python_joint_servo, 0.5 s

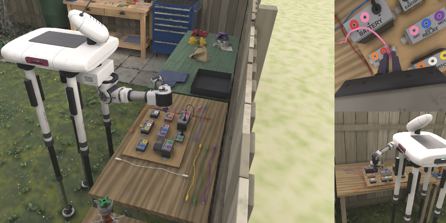R joints 11 100 -99 132 76 -93 -42, 536 263 920, 37 -11 -92, -29 -96 -1, 10. Torso joints 670. Base. Camera 922 -1238 1984, -20 80 -57, 96 27 4
arm.servo_j([0.197, 1.745, -1.724, 2.301, 1.326, -1.631, -0.732])
arm.gripper.move(0.010)
torso.move(0.670)
base.move(0.000, 0.000, 0.000)

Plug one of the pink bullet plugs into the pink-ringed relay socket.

arm.servo_j([0.268, 1.833, -1.915, 2.432, 1.144, -1.786, -0.484])
arm.gripper.move(0.000)
torso.move(0.672)
